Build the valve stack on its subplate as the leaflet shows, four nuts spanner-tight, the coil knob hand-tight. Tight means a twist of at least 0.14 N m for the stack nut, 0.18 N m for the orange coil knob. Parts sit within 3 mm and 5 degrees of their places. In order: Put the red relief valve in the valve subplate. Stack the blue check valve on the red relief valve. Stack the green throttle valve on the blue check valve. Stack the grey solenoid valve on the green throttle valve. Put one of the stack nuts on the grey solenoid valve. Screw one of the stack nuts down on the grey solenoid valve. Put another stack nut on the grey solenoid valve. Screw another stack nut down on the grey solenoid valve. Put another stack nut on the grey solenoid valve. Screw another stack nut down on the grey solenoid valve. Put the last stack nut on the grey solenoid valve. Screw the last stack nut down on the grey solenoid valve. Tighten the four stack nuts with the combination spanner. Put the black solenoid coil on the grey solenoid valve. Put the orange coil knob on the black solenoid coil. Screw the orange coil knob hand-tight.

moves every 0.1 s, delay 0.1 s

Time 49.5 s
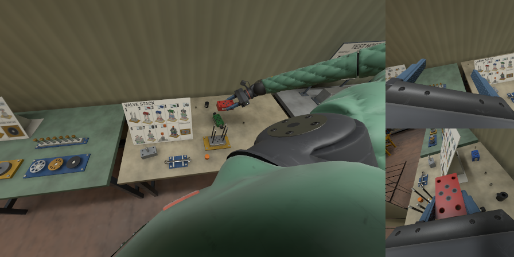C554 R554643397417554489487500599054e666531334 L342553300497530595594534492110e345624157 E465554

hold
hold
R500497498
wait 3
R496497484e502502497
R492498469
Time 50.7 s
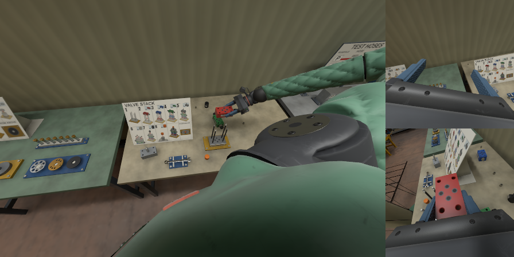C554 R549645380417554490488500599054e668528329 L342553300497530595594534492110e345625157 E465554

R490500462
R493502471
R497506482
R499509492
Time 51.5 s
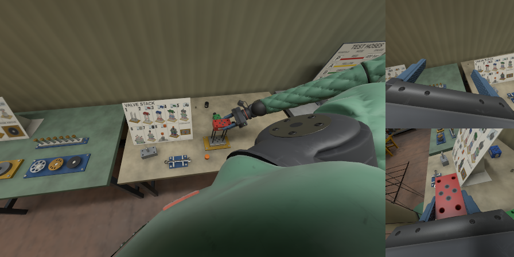C554 R545651365416554489488501599054e669531330 L342553300497530595594534492110e345625157 E465554

hold
R500498498
hold
hold
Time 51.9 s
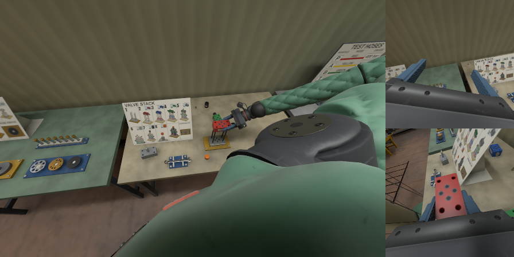C554 R545653365416554489488501599054e668532331 L342553300497530595594534492110e345625157 E465554

R500511498
R500525498
R500535498
R500536498
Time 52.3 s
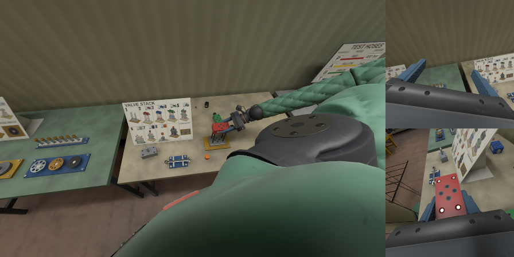C554 R545660365416553490488500599054e668536333 L342553300497530595594534492110e345625157 E465554

R500538498
R501538498
R500536498
R500533498
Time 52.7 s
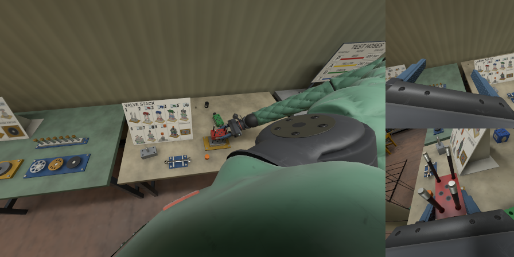C554 R545677364416553489488501599054e664547341 L342553300497530595594534492110e345625157 E465554

R501524498
R501515498
R500509498
R500506498
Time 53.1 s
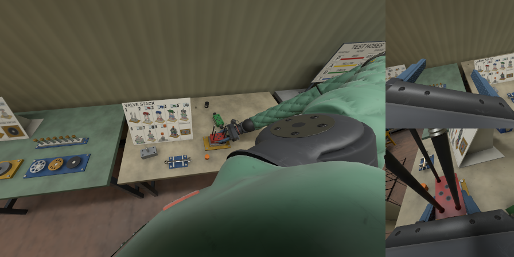C554 R545688364416554489488501599054e660554347 L342553300497530595594534492110e345625156 E465554

R500502498500500500500
hold
hold
hold
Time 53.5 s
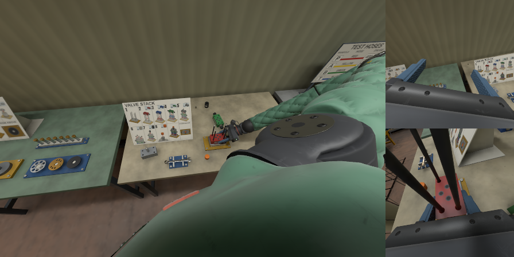C554 R545689365416554490488500599054e659556348 L343554300497530595594534492110e345625157 E465554

R500501498500500499520
hold
hold
R500499499
hold
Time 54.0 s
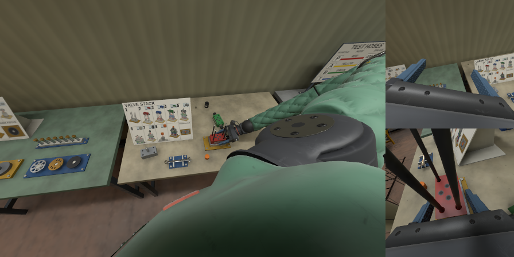C554 R545690364417554490488500599074e659556348 L342553300497530595594534492110e345625157 E465554

hold
hold
R511491500
R522482502
R529477501
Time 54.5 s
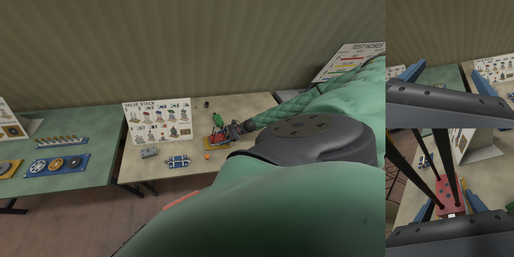C554 R549686365417554490488500599074e661552345 L343553300497530595594534492110e345625157 E465554

R530474499
R528470494
R526465486
R524461476e515465466
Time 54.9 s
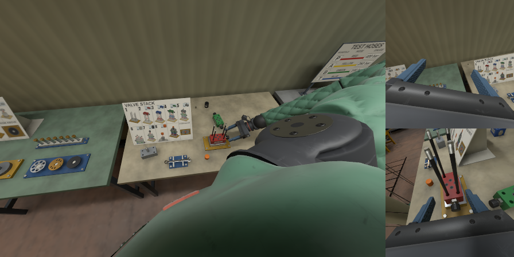C554 R560676364417554490488500599074e665543338 L342553300497530595594534492110e345625157 E465554

R522459471
R521459470
R518463473
R513472479
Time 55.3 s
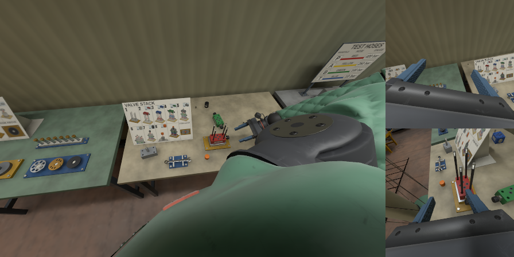C554 R569659353417555490488500599074e671526322 L342553300497530595594534492110e345625157 E465554

R508482487
R504491494
R501497498
hold
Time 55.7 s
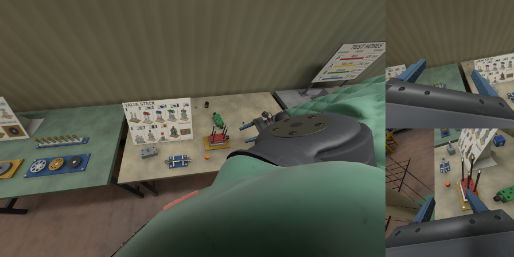C554 R572653349417554490488500599074e673517315 L342553300497530595594534492110e345624158 E465554

hold
hold
hold
R499501498 L500501498
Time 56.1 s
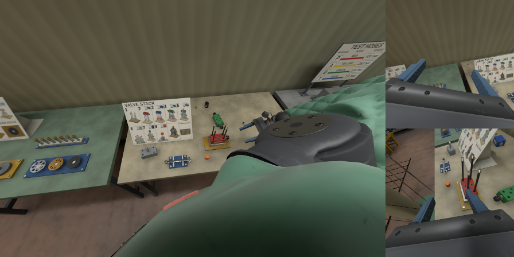C554 R572653348417554490488500599074e672517314 L342553300497530595594534492110e345624157 E465554

R499507498e499510503 L500508498e499507501
R500515499e499518502 L500516498e499516501
R500522499e500525503 L499523498e500523501
R500524499e500526504 L499524499e502524500
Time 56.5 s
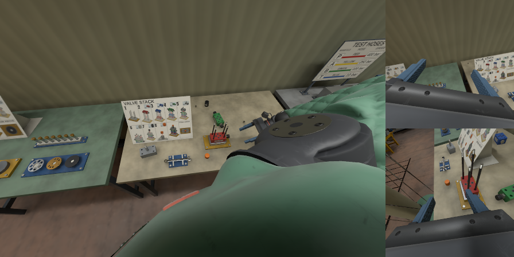C554 R572654348417554490488500599074e672517315 L342554300497530595594534492110e345625157 E465554

R500523499e500524504 L500523498e501522500
R500521499e499523503 L500521498e500521501
R500518498e500521501 L500519498e499520502
R500514498e500518499 L500515498e496517503
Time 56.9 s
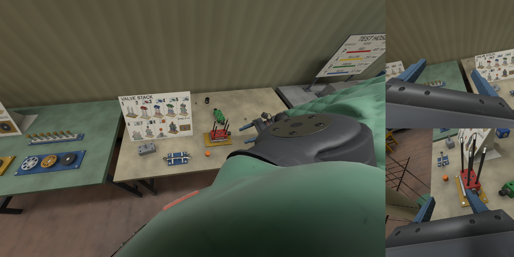C554 R572655348417554490488500599074e672517315 L342555300497530595594534492110e346624157 E465554

Re499510498 Le495509503
hold
hold
hold
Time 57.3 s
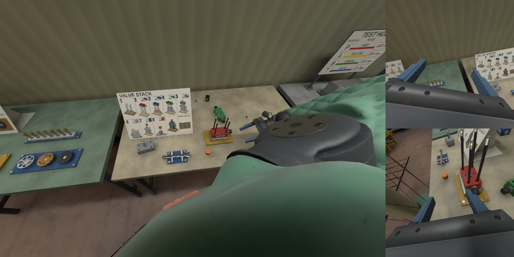C554 R572653348417554490488500599074e673517314 L342553300497530595594534492110e345624157 E465554

hold
R495496515500501500504
R490492532
R485489546500501500500
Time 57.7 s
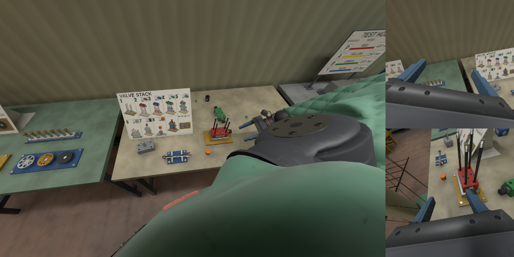C554 R571652353417554490489500599075e672517315 L342553300497530595594534492110e345624158 E465554

R482487555
R481486559500502500500
R479485559
R475486557501502500500
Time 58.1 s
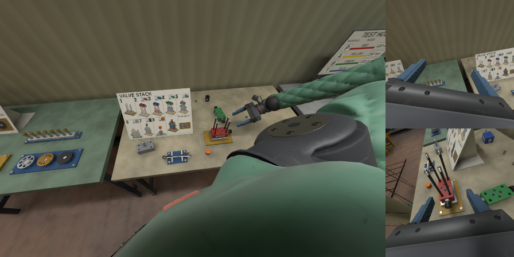C554 R564648376416554491490501600078e670521323 L342553300497530595594534492110e345624157 E465554

R470488555501502500500
R465490551500503500500
R461492550500503500500
R457494546501503500500
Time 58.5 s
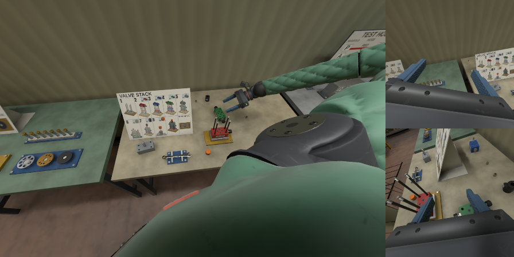C554 R551643400416554493493501600078e666530334 L342553300497530595594534492110e345624157 E465554

R453495542
R448496539501502500500
R449498536501503500500
R448498536501503500500
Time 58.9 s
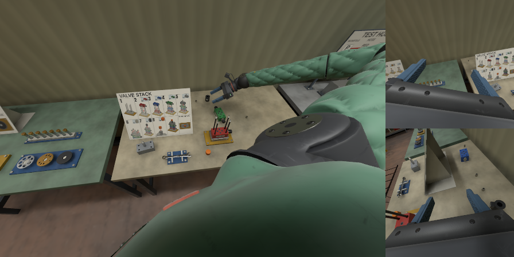C554 R531642417416554496495501600078e660545347 L343553300497530595594534492110e345624157 E465554

R446498535500503500500
R446499534500503500500
R445502532
R445505528501502500500e460538532
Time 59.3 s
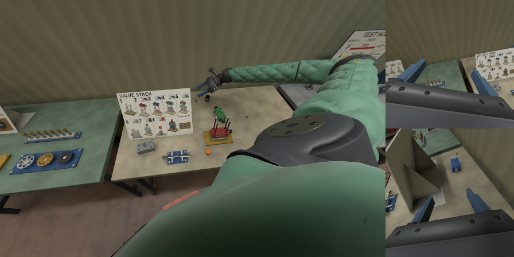C554 R508642433416554498499501600078e649565359 L343553300497530595594534492110e345624156 E465554

R441508524501503500500
R440512519
R442517512501502500500
R441521506501502500500
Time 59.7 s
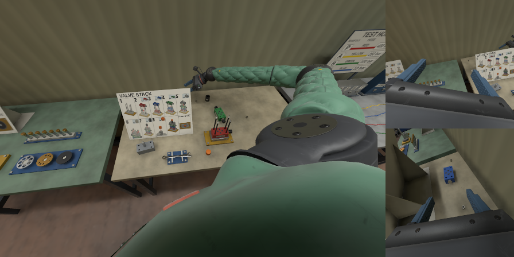C554 R484647443416554501502501600078e633579371 L343553299497530595594534492110e346624156 E465554

R441524502501502499500
R441527498500502499500
R443527496500502500500
R445528494501502500500e449522517
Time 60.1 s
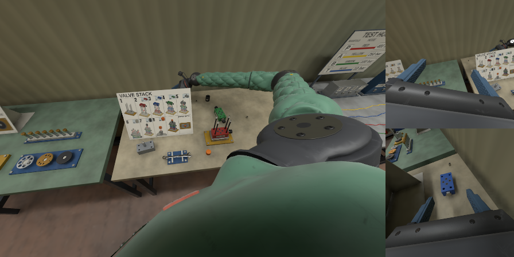C554 R460658444416554503504501600078e614591380 L343553299497530595594534492110e346624156 E465554

R449525495501502500500e451518515
R462518496
R477511497
R490505498
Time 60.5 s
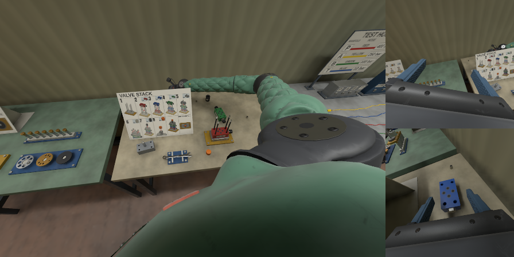C554 R441667443416554505506501600078e597598386 L343553299497530595594534492110e346624156 E465554

hold
R501499499
hold
hold
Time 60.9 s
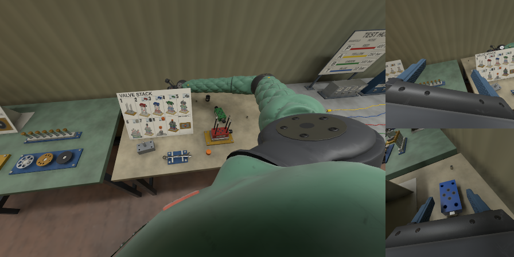C554 R439668443416554505506500600078e594599387 L343553299497530595594534492110e346624156 E465554

L500499499
hold
hold
hold
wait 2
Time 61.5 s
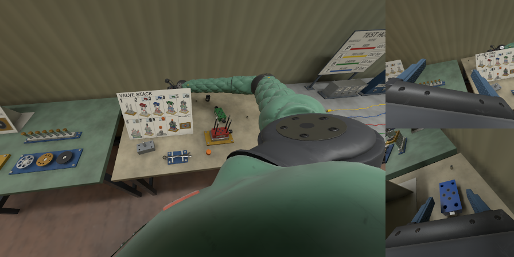C554 R439668443416554505506500600078e594599387 L343553299497530595594534492110e346624156 E465554

R502499500
hold
hold
hold
R496509498
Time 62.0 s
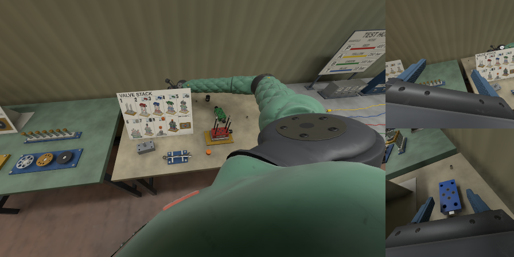C554 R439668443416554505506500600078e594599386 L343553299497530595594534492110e346624156 E465554

R491519498
R489523498500499500500
R491519499
R494515499
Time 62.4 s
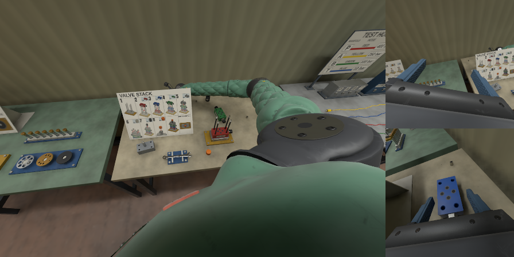C554 R435677443416554504505501600078e588605385 L343553299497530595594534492110e346624156 E465554

R495510499
hold
R500500499
hold
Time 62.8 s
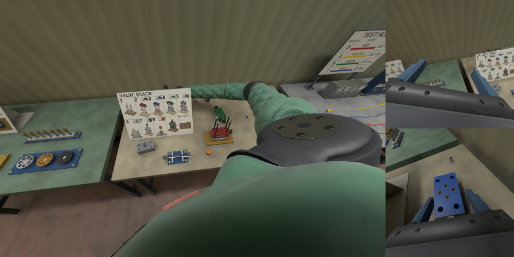C554 R434680443416554504505500600078e586607385 L343553299497530595594534492110e346624156 E465554

hold
R501499500500500500460
R501499500500500500460
R501498499500500500460
R501498499500500500460
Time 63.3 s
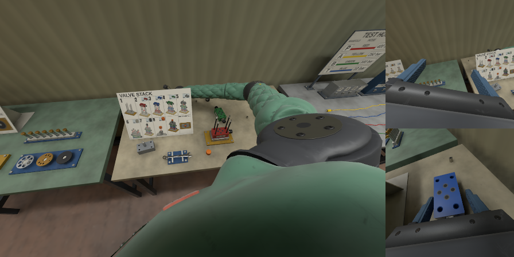C554 R434681443416554504505500600063e586608385 L343553299497530595594534492110e346624156 E465554

R501498500500500500460
R501498500500500500490
R501498500500500500490
R501498500500500500490
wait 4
R502485500
